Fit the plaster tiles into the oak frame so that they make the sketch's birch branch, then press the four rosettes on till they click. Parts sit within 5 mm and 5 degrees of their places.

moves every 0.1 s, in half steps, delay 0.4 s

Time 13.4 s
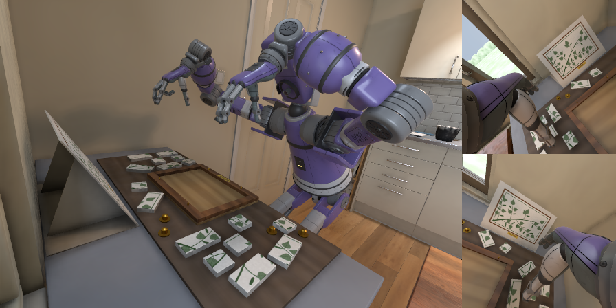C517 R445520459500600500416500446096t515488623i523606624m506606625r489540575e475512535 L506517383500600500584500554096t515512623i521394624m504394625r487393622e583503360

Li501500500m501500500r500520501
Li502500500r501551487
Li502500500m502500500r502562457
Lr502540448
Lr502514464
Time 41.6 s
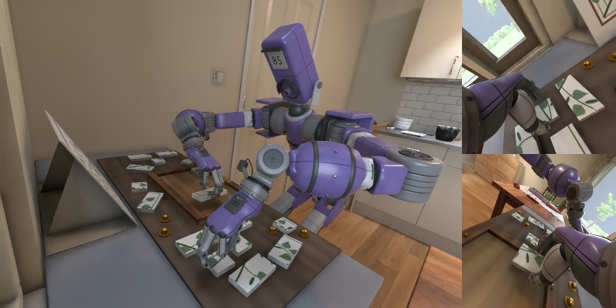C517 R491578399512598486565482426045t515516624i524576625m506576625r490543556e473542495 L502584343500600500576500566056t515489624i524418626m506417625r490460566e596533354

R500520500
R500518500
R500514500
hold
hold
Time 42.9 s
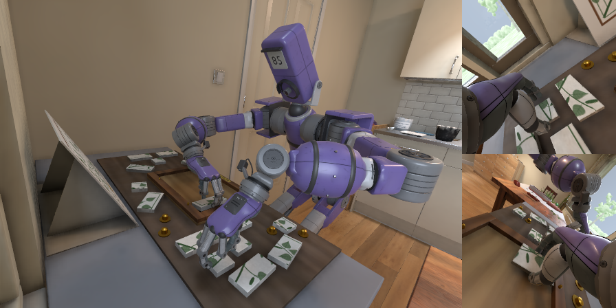C517 R491585398512598486565481426045t515516624i524576625m506576625r490543556e474546494 L502584343500600500576500565056t515489624i524418626m506417625r490460566e596533354

Rt499500500i500501500m500501500
Rt500499500i500502501m500502501
Rt500499500i500503501m500503501
Rt500499500i500504500m500504501
Rt500499500i500504500m500505501
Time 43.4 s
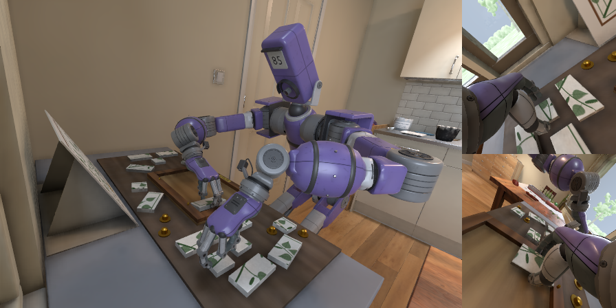C517 R491585397512598485564481426046t515514625i524575625m506575624r490543556e475546493 L502584343500600500576500565056t515489624i524418626m506417625r490460566e596533354

R501504498
Rm500505501
R503504495
R506502494m500504500
R505500496
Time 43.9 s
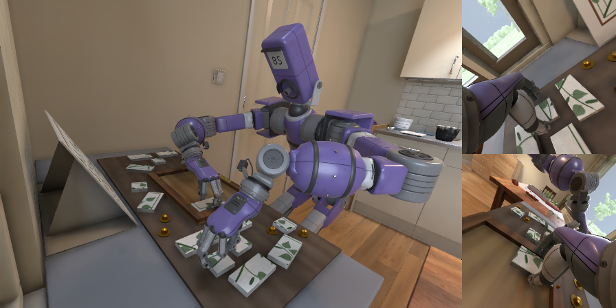C517 R491585397512598485564481426052t515512625i524580625m506578625r490543556e475546493 L502584343500600500576500565056t515489624i524418626m506417625r490460566e596533354

R501492498m499500500
R499476502m500498500
R498462503t500500499i500502500m500499500r500499502e494474501
R490462512m500501500r500498506
R478468527502500501500r500497507
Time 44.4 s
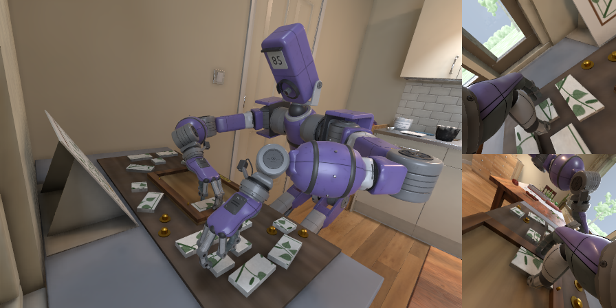C517 R492585396512598486564482426056t515510625i524580625m506582625r490543556e475546492 L502584343500600500576500565056t515489624i524418626m506417625r490460566e596533354

R462472549503500502500m500501500r500498506
R449476569503500502500t500500501r500500504
R436486585505500503500r500500503e488488568
R427494596505500503500e490488575
R422496604505500503500e493488574
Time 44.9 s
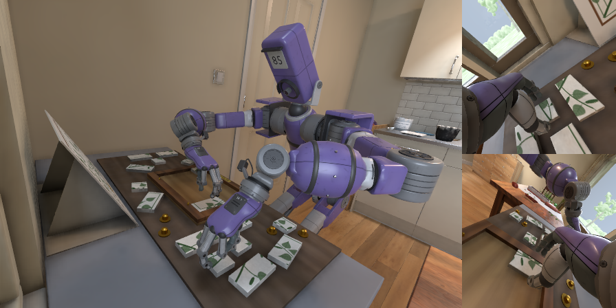C517 R488576401511598487565483426056t515511624i524582625m506582625r490540562e473541494 L502584343500600500576500566056t515489624i524418626m506417625r490460566e596533354

R422500604505500503500
R422500604507500504500
R422500604507498504500
R421500601507498504500e507490549
R421502601507500504500e505484541
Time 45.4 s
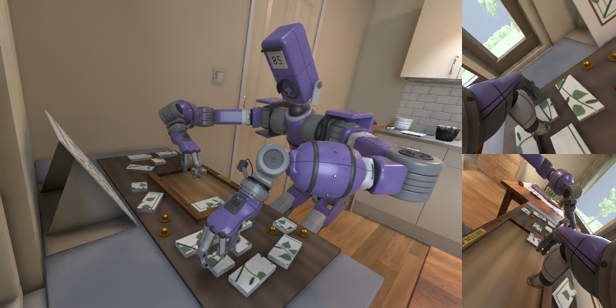C517 R470573425508599490565487425057t515511625i524582625m506582625r490540566e471538513 L502584343500600500576500565056t515489624i524418626m506417625r490460566e596533354

R424500601507500504500e505484534
R423500603507500504500
R424502596505500503500
R428506591505500503500
R439518580507500504500
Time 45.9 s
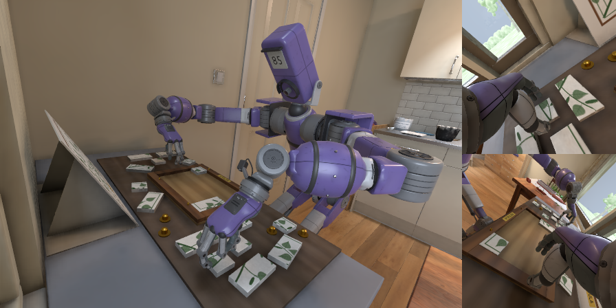C517 R448573453504600495565493425057t515511625i524582625m506582625r490540566e472536528 L502584343500600500576500565056t515489624i524418626m506417625r490460566e596533354

R450528568
R462538549505500503500
R473542531
R485534516
R492522509
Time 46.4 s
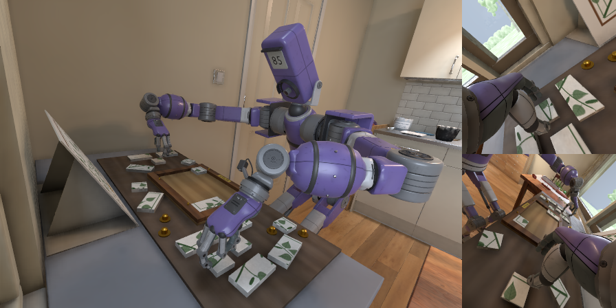C517 R430576478501600498566498424057t515511625i524582625m506582625r490540566e472535531 L502584343500600500576500565056t515489624i524418626m506417625r490460566e596533354

hold
hold
R500500500
hold
hold
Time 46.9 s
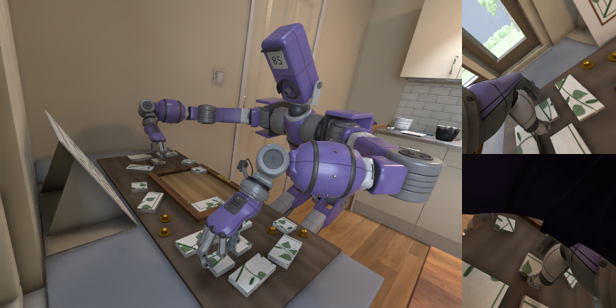C517 R425584484500600500565500424057t515511625i524582625m506582625r490540566e472537529 L502584343500600500576500566056t515489624i524418626m506417625r490460566e596533354

hold
R500508500
R500516500e500500500
R498520499
R498516499
R500512500
R500506500499498502500
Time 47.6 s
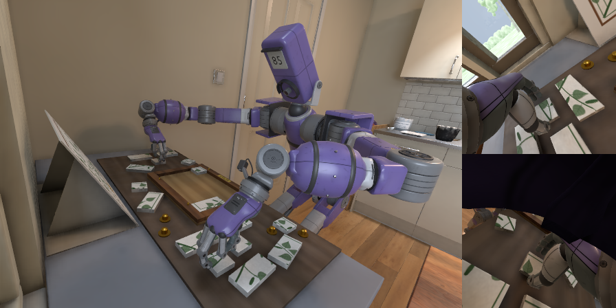C517 R425585484500600500566500424057t515511625i524582625m506582625r490540566e472538529 L502584343500600500576500565056t515489624i524418626m506417625r490460566e596533354

hold
R500500500500500500500
hold
R500500500t500505500i500494500m500494500
Rt500511500i500489500m500489500
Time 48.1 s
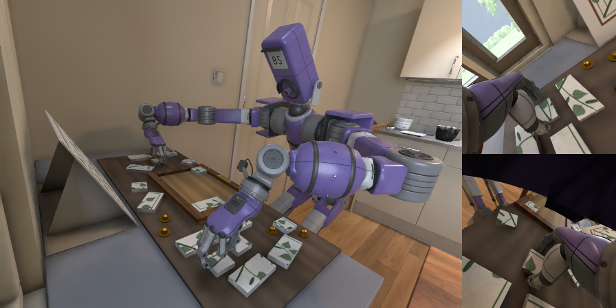C517 R425588484500600500566500425057t515511625i524582625m506582625r490540566e472538528 L502584343500600500576500565056t515489624i524418626m506417625r490460566e596533354

Rt500511500i500488500m500488500
Rt500500499i500499500m500495500
Rt500505499i499499499m500500499
Rt501511498i499498499m500499498r500500497
Rt501514498i499496499m500497498
Rt501512499r500500497
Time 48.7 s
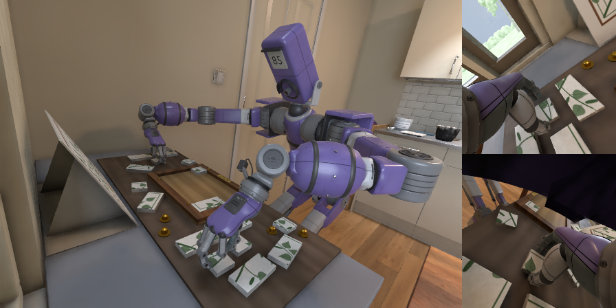C517 R425588484500600500566500425046t515515625i524575626m506575626r490540566e472538528 L502584343500600500576500565056t515489624i524418626m506417625r490460566e596533354

R500496500t500512499i500493499m500494499r500500497
R500490500
R500480500r500501497
R500472500r500501497
R500472500
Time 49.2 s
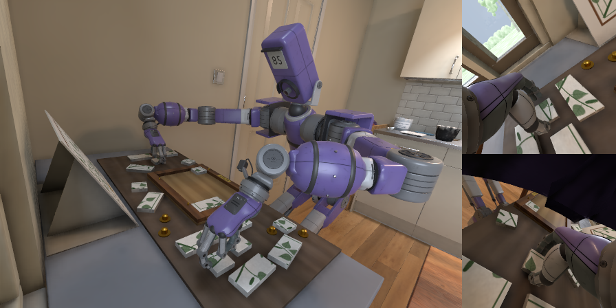C517 R425588484500600500566500425045t516516624i523576625m506576625r490540563e472538528 L502584343500600500576500565056t515489624i524418626m506417625r490460566e596533354

R500478500t501512498r500501498
R500486500
hold
R500498500r500501499
hold
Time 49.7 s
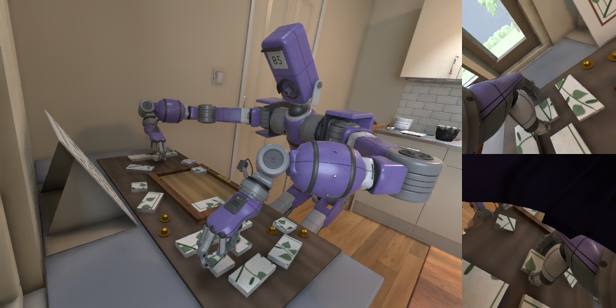C517 R425583484500600500566500425045t515516625i524576625m506576625r490541558e472536529 L502584343500600500576500565056t515489624i524418626m506417625r490460566e596533354

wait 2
R509482487500508500500
R519466470499518502500
R535462449498528503500
R550470430495540504500e516496557
R563482409493552503500e518496557
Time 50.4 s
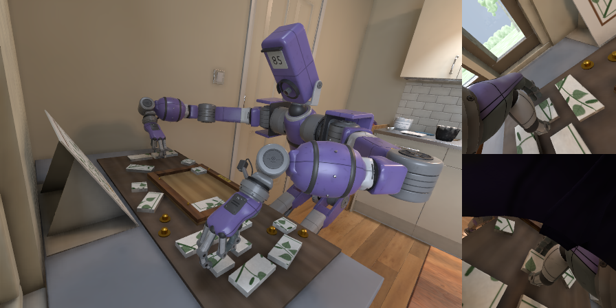C517 R425581484500600500566500425045t515516624i524576625m506576625r490542556e472536529 L502584343500600500576500565056t515489624i524418626m506417625r490460566e596533354

R570492398491560504500e518498547
R574498391491562504500e510498525
R574500391489560502500
R573500393487560501500
R573500393487560501500
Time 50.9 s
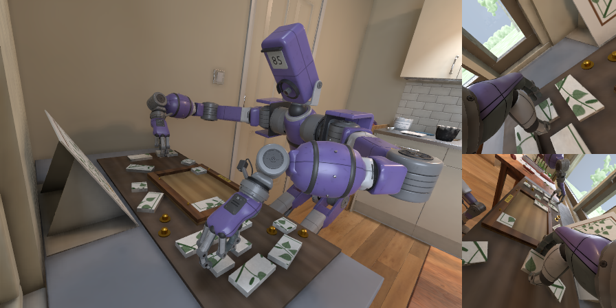C517 R435574469496600499540500409045t515516624i524576625m506576625r490542556e475534541 L502584343500600500576500565056t515489624i524418626m506417625r490460566e596533354

R572500394487558501500t502512498r500501499
R572500394487558501500
R568500397487556501500e478508393
R568502397486556500500e485512374
R561508408487550501500e496518372
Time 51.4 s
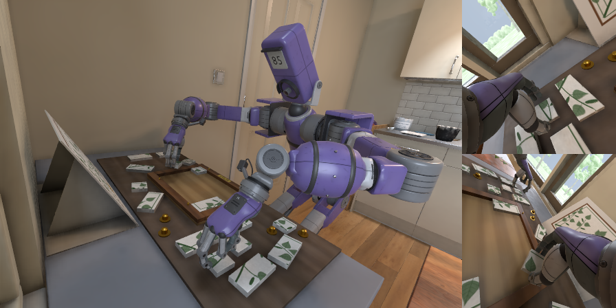C517 R454574440492599494485493401045t515516624i524576625m506576625r490542556e475534540 L502584343500600500576500566056t515489624i524418626m506417625r490460566e596533354

R551514424490544501500e506520383
R538520444493532500500
R529522459493522500500
R515520476497514501500
R509512487498508499500
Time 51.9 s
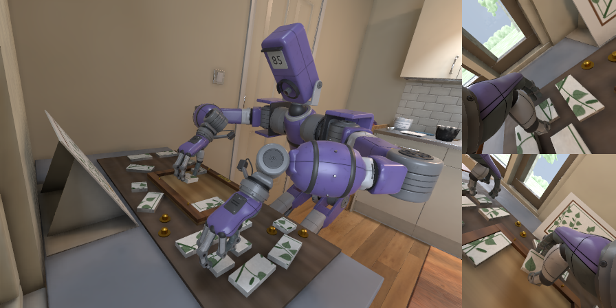C517 R472574413487598488440483422045t516516624i524576625m506576625r490543555e470537511 L502584343500600500576500566056t515489624i524418626m506417625r490460566e596533354

R503512495
R500518500499500502500
R500522500
R500522500
R500518500
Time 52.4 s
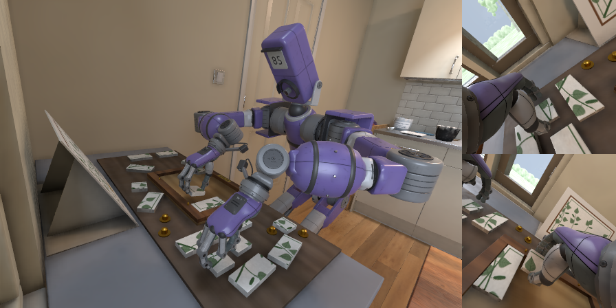C517 R478579404485598486426480436045t516516624i524576625m506576625r490543555e473541496 L502584343500600500576500566056t515489624i524418626m506417625r490460566e596533354

R499516502
hold
R500502500
hold
hold
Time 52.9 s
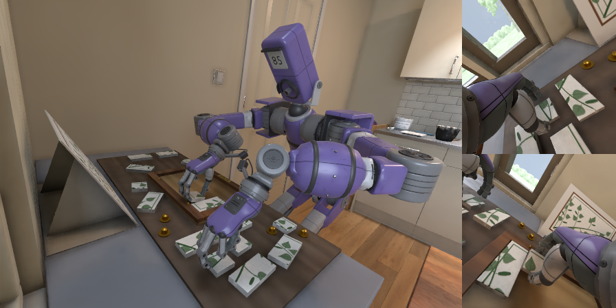C517 R479584403485598486426479436045t516516624i524576625m506576625r490543555e474545496 L502584343500600500576500565056t515489624i524418626m506417625r490460566e596533354

hold
R499502497501498498500
R500502493
R502502494501498498500
R500504496t500509499i499495499m500496499
Rt500503500i500498500m500499500
Rt500499500i500501500m500501500
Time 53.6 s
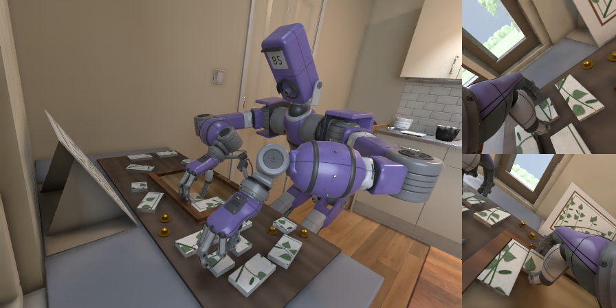C517 R478585403485598486426480436045t516516624i524576625m506575625r490543555e474545496 L502584343500600500576500565056t515489624i524418626m506417625r490460566e596533354

Rt500499500i500502500m500502500
Rt500499500i500503500m500503500
Rt500498500i500503500m500503500
Rt501497500
hold
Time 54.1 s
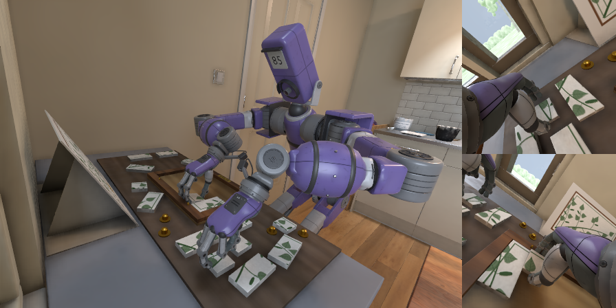C517 R479585402485598486427480435047t516514624i524576625m506576624r490543555e474545495 L502584343500600500576500565056t515489624i524418626m506417625r490460566e596533354

Rt501496500
R497502498
R495502497t501496500
R497498498t501496500
R500490500e498488499
R502476501t500499500i500501500e497480498
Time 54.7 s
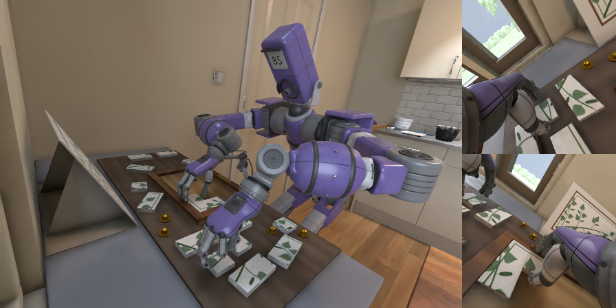C517 R478585402486598486427480435051t516514624i524580625m506579624r490543555e474545495 L502584343500600500576500565056t515489624i524418626m506417625r490460566e596533354

R497464501500502500500t499501500i500503500m500503501r500498505
R481460497500512496500r500499505
R460464491503524492500t499501500r500499505
R430474486504544486500r500499505
R405482482506560483500t499501500r500499505e516478446
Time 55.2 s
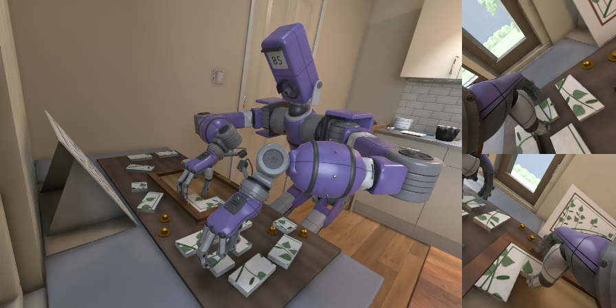C517 R478582402486598486426480435055t517510624i524580625m506579624r490543556e473543495 L502584343500600500576500566056t515489624i524418626m506417625r490460566e596533354

R399500480506564483500r500499504e522484436
R411518484509558487500e529492433
R428536490508548491500e529502440
R450542492505534496500
R468538494503520499500
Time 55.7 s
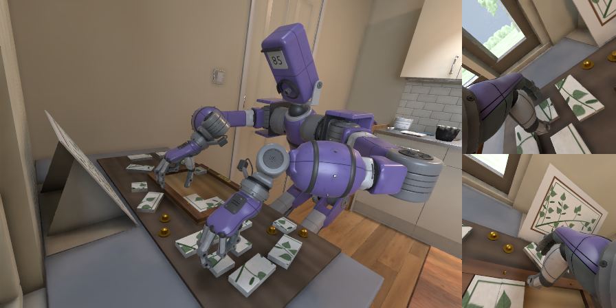C517 R461575399494600494407492465057t515511624i524582625m506582625r490541565e475538487 L502584343500600500576500566056t515489624i524418626m506417625r490460566e596533354

R483526496500510500500
R494512498500504500500
hold
R500500500
hold
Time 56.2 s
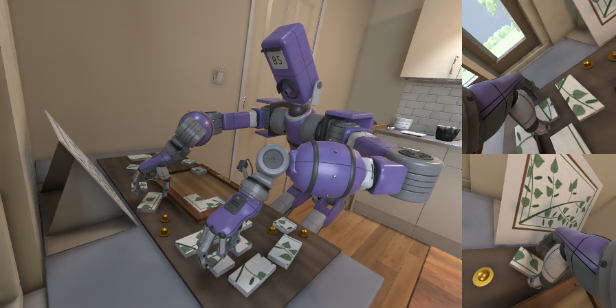C517 R447583397500600500400500498056t515511624i524583625m506582625r490541566e482538473 L502584343500600500576500566056t515489624i524418626m506417625r490460566e596533354

hold
R500510500
R500516500
R499518502
R499514502
R500510500
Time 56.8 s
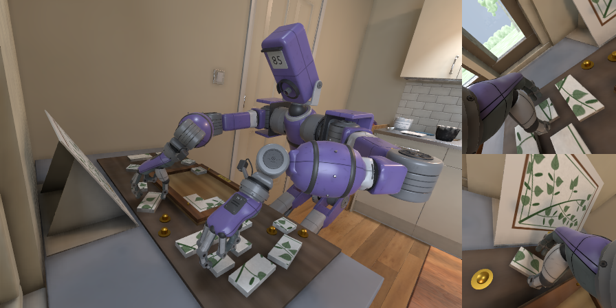C517 R447584397500600500400500499056t515511624i524583625m506582625r490541566e482539472 L502584343500600500576500565056t515489624i524418626m506417625r490460566e596533354

R500506500
hold
hold
Rt500503500i500497500m500497500
Rt500509500i500491500m500491500
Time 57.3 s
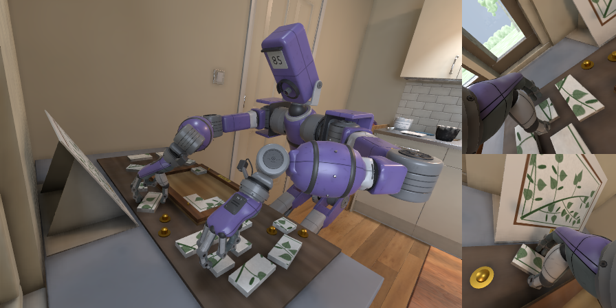C517 R447588397500600500400500499056t515511624i524583625m506582625r490541566e482541473 L502584343500600500576500565056t515489624i524418626m506417625r490460566e596533354

Rt500512500i500488500m500488500
Rt500511500i500488500m500488500
Rt500503500i499500500m500499499
Rt501508499i499500499m500499498r500500498
Rt501514498i499498499m500497498r500500497
Rt501512498
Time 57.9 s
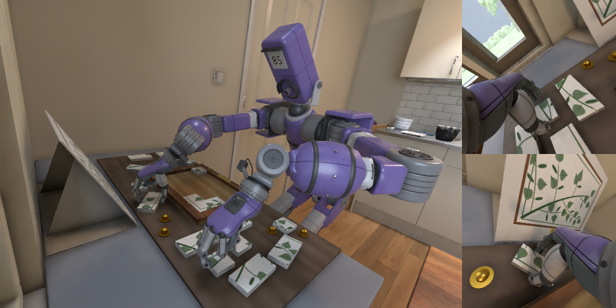C517 R447588397500600500400500499045t515515625i524576626m506576626r490541566e482541473 L502584343500600500576500565056t515489624i524418626m506417625r490460566e596533354

Rt501512498i499493499m500493498r500500497
R500494500m500492498r500500497
R500486500
R500476500r500501497
R500470500
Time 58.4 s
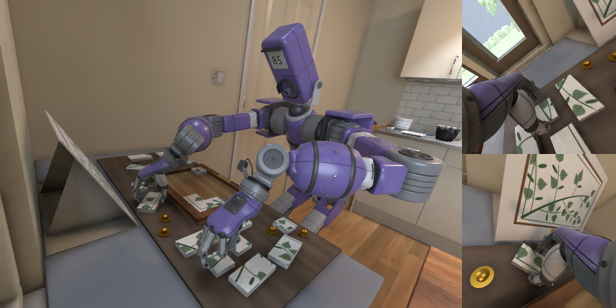C517 R447588397500600500400500499045t515517624i524577625m506577626r490541563e482541473 L502584343500600500576500565056t515489624i524418626m506417625r490460566e596533354

R500472500
R500480500t500512498i500494499r500501498
R500490500
hold
Rm499494499r500501499
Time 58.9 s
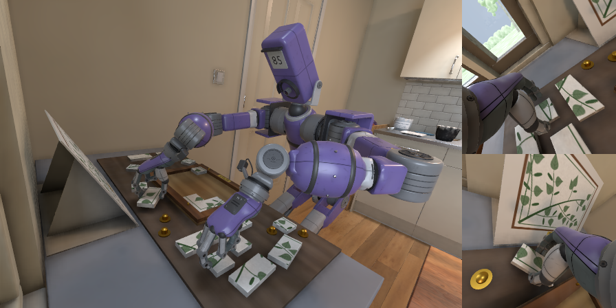C517 R447583397500600500400500499045t515516624i523576625m507576625r490542558e482539473 L502584343500600500576500565056t515489624i524418626m506417625r490460566e596533354

hold
hold
R501490506501490503500
R503480514501478503500
R502474527502464501500e468486558
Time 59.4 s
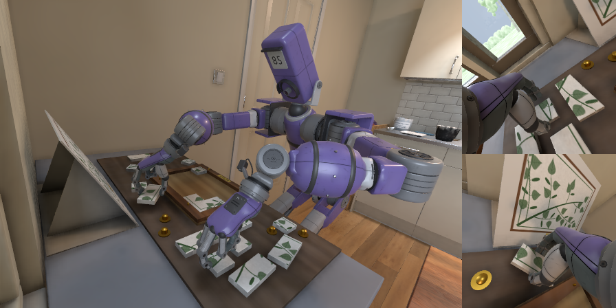C517 R447581397500600500400500499045t515516624i524576625m506576625r490543556e482538473 L502584343500600500576500565056t515489624i524418626m506417625r490460566e596533354

R503472535504450500500
R504476545504436500500
R507482549504428500500
R506490554507424500500
R508494555507422500500e484496592
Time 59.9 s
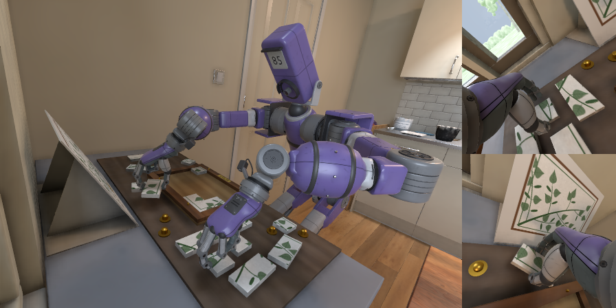C517 R447577401498600501402499479045t515516624i524576625m506576626r490543556e478537479 L502584343500600500576500565056t515489624i524418626m506417625r490460566e596533354

R508498555508422498500
R506498554508422498500
R506500554509422496500
R506500554509424496500
R506502554510422495500
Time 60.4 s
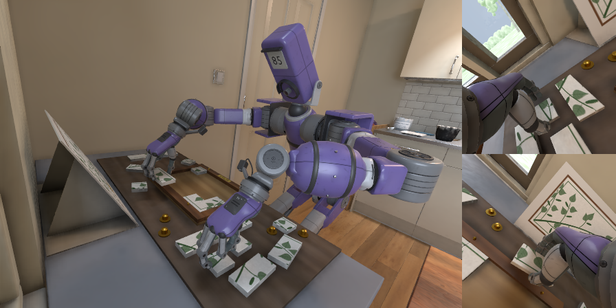C517 R449574415495600505437501422045t515516624i524576625m506576626r490543556e471536504 L502584343500600500576500565056t515489624i524418626m506417625r490460566e596533354

R506506554510422495500
R505508551510426495500
R506510546510432495500e499498497
R505514541510440495500
R503516535510450495500
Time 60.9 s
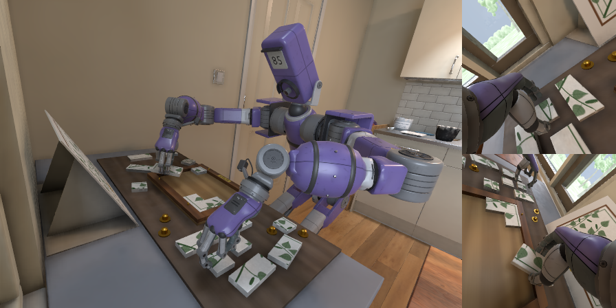C517 R451574430491599509505510401045t515516624i524576625m506576626r490543556e471537518 L502584343500600500576500565056t515489624i524418626m506417625r490460566e596533354

R503516525508464495500
R504514517505476496500
R502510511504486498500
R501506506503492499500
R499510502
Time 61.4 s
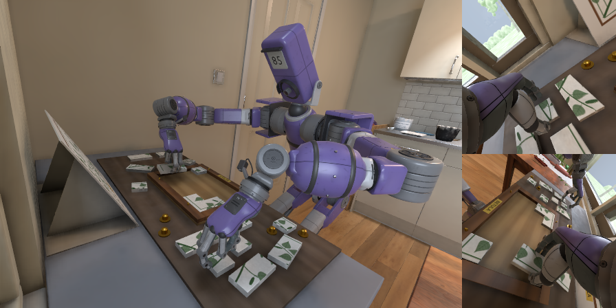C517 R452577441489599512557516419045t515516624i524576625m506576626r490543556e471538518 L502584343500600500576500566056t515489624i524418626m506417625r490460566e596533354

R500518500
R500522500
R500520500
R500516500
R500514500
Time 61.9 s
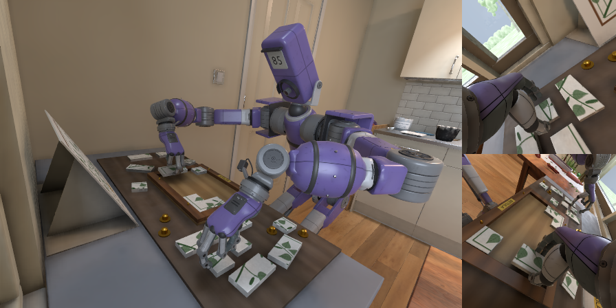C517 R452580443489599513565517426045t515516624i524576625m506576626r490543556e471539517 L502584343500600500576500565056t515489624i524418626m506417625r490460566e596533354

hold
hold
hold
hold
hold
